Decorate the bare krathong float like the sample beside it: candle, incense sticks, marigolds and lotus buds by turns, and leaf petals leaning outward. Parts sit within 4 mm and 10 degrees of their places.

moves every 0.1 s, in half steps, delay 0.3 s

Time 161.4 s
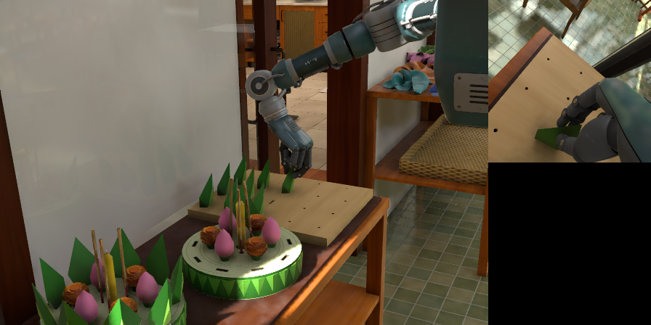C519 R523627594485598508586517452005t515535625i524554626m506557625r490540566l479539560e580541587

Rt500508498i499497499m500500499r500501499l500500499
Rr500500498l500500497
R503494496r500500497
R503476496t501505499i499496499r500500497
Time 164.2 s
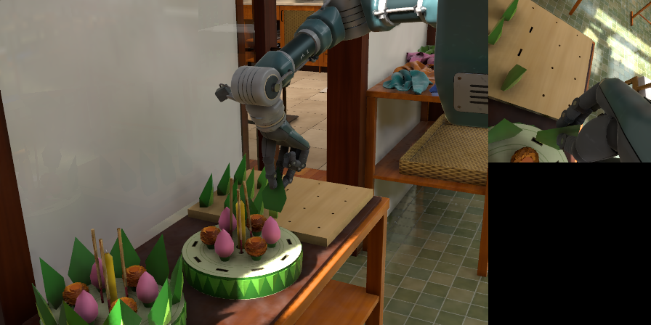C519 R512612533486599490571517568004t515536625i524553626m506556625r490541561l478541555e554533574

R503528496
R501526497
R501524497
R501514497
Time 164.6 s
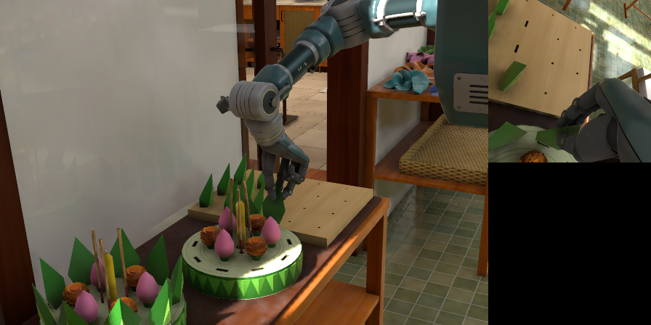C519 R512617533486599490572517567004t515536625i524553626m506556625r490541561l478541555e554537572

R501504497
hold
hold
R501500497t500502499i500498499m500499500
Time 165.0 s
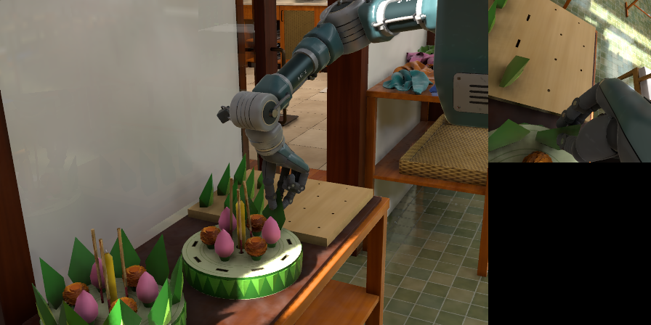C519 R512621533486599490572517567004t515536625i524553626m506556625r490541561l478541555e554539572

Rt500499500i500499500m500499500
Ri500501500m500501500
Rt500499500i500502500m500502500
R501498497t500498500i500503500m500503500
R501496497t500497500i500504500m500504500
R501494497t500492500i499512500m500508500r500500502l500500501
R501490497t501491500i500514500m500510500r500499503l500500502
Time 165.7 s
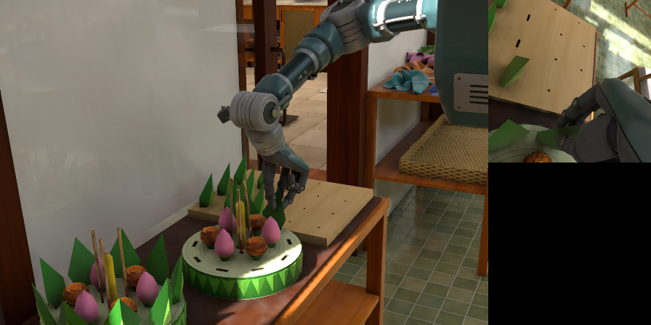C519 R512621533486599490572517567007t514534625i524555626m506557625r490541561l478541555e554539572

R501468497t501494500i500510499
R499442498500502500500i500504499r500500502l500500502
R496422506500512500500r500500502
R495420518500528500500e510444515
